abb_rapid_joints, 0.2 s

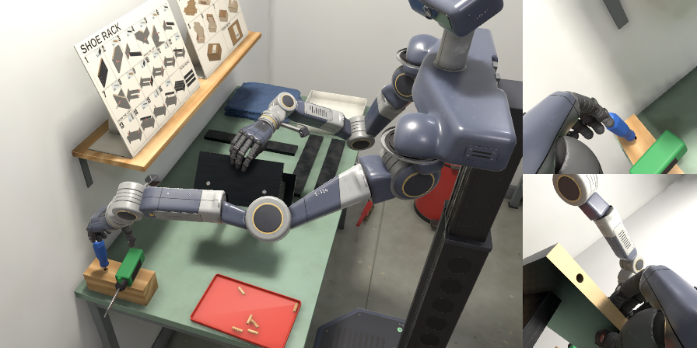R joints 28 34 -50 93 86 -57 -68, 494 58 329, 32 61 -72, -2 77 64, 9, tips 15 34 124, 21 58 125, 4 59 125, -14 59 122, -26 59 108. L joints 26 75 -50 20 69 -55 -26, 743 329 241, 0 -11 -99, -98 19 -2, 66, tips 15 -6 124, 21 -87 125, 4 -87 126, -12 -88 121, -27 -90 109. Torso joints 710. Base. Camera 153 1005 1093, 23 -75 -62, -96 -30 0
T_ROB_R: MoveAbsJ [28.2,33.9,-50.4,93.2,86.3,-57.2,-68.0], vmax, fine, tool0;
T_ROB_R: g_MoveTo 9.5;
T_ROB_R: Set_thumb [14.7,34.3,123.7];
T_ROB_R: Set_index [21.4,58.4,125.1];
T_ROB_R: Set_middle [3.6,59.2,124.9];
T_ROB_R: Set_ring [-13.7,59.3,121.5];
T_ROB_R: Set_little [-25.9,59.0,108.1];
T_ROB_L: MoveAbsJ [25.7,75.0,-49.7,20.3,69.3,-55.3,-26.3], vmax, fine, tool0;
T_ROB_L: g_MoveTo 65.8;
T_ROB_L: Set_thumb [14.7,-6.3,124.2];
T_ROB_L: Set_index [21.1,-87.0,125.5];
T_ROB_L: Set_middle [3.8,-87.2,125.5];
T_ROB_L: Set_ring [-12.5,-87.6,121.2];
T_ROB_L: Set_little [-27.3,-89.9,108.9];
Set_torso [710.0];
Set_base [0.0,0.0,0.0];

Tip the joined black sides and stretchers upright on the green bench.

T_ROB_R: MoveAbsJ [23.9,36.4,-53.9,91.9,76.6,-54.4,-61.2], vmax, fine, tool0;
T_ROB_R: g_MoveTo 0.0;
T_ROB_R: Set_thumb [21.3,79.5,95.7];
T_ROB_R: Set_index [19.2,31.3,110.9];
T_ROB_R: Set_middle [4.5,46.0,119.0];
T_ROB_R: Set_ring [-12.3,52.6,119.2];
T_ROB_R: Set_little [-26.2,57.3,107.6];
T_ROB_L: MoveAbsJ [25.8,74.9,-49.8,20.6,69.2,-55.4,-26.1], vmax, fine, tool0;
T_ROB_L: g_MoveTo 66.0;
T_ROB_L: Set_thumb [15.2,-5.8,124.2];
T_ROB_L: Set_index [21.1,-87.2,125.4];
T_ROB_L: Set_middle [3.9,-87.5,125.6];
T_ROB_L: Set_ring [-12.4,-87.4,121.2];
T_ROB_L: Set_little [-27.9,-89.4,109.4];
Set_base [0.0,0.2,0.0];
